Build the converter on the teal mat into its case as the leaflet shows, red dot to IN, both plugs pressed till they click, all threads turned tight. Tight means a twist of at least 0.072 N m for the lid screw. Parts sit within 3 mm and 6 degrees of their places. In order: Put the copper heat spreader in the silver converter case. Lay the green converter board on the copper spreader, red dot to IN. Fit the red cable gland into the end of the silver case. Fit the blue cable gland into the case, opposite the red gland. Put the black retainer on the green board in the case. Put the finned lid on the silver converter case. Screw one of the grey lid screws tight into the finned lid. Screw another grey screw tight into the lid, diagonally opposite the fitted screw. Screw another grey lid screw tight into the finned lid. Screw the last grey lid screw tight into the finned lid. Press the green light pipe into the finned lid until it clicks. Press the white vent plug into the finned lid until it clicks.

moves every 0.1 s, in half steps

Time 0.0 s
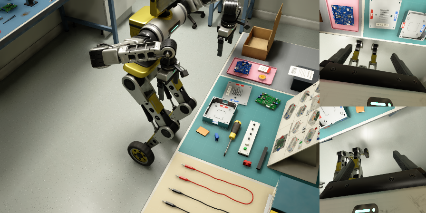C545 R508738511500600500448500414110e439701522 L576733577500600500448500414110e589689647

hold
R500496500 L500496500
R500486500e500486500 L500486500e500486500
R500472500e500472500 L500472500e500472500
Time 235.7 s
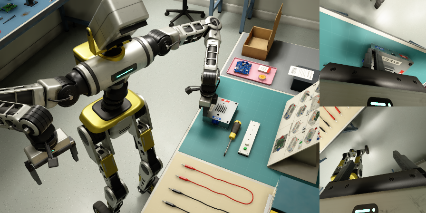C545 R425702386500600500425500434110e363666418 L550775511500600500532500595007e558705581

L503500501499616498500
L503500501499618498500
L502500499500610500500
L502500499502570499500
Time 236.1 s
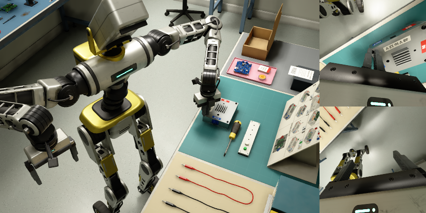C545 R425702386500600500425500434110e363666418 L551775511500600500596500529007e558704581

hold
hold
hold
L500500500500500500510
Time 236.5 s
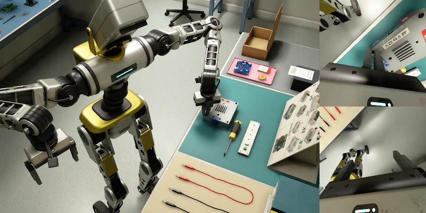C545 R425702386500600500425500434110e363666418 L551775511500600500598500518007e558705581

L500500500500490500507
L500500500498450501500
L500500500498406501500
L500500500500386500500
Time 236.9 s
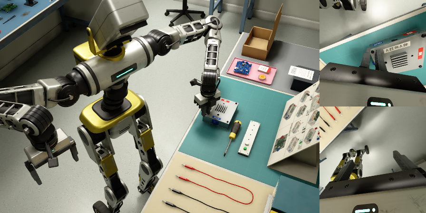C545 R425702386500600500425500434110e363666418 L551775511500600500580500560014e558704581

L500500500500382500500
L500500500500382500500
L500500500500382500500
L500500500500382500500
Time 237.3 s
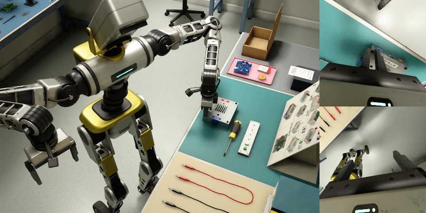C545 R425702386500600500425500434110e363666418 L551775511500600500515500599014e558704581

L500500500500384500500
L500500500500384500500
L500500500500382500500
L500500500500382500500e495512504
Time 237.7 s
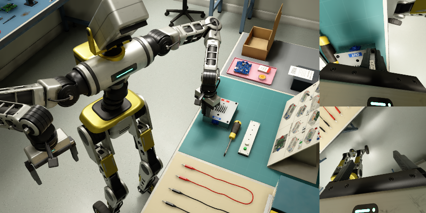C545 R425702386500600500425500434110e363666418 L551775511500600500434500575014e557705581

L500500500500382500500
L498502501500382500500
L500502500498382501500
L500500500498382501500
